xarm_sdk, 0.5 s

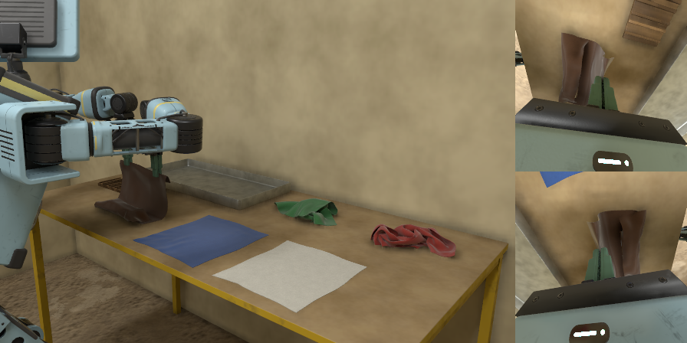R 494 -91 944, 1 0 -100, -100 0 -1, 2. L 499 78 954, 0 -1 -100, 100 0 0, 2. Base. Camera -471 -1357 1366, 73 63 -26, 65 -76 1
right.set_servo_cartesian([494.0, -91.1, 944.3, -179.4, -0.1, -90.0])
right.set_gripper_position(15)
left.set_servo_cartesian([499.4, 78.2, 953.6, 179.9, 0.4, 90.2])
left.set_gripper_position(15)
base.move(0.0, 0.0, 0.0)

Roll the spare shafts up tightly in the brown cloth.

right.set_servo_cartesian([442.2, -91.0, 953.0, -179.7, 0.0, -90.0])
right.set_gripper_position(20)
left.set_servo_cartesian([443.7, 77.1, 963.5, 180.2, 0.5, 90.2])
left.set_gripper_position(14)
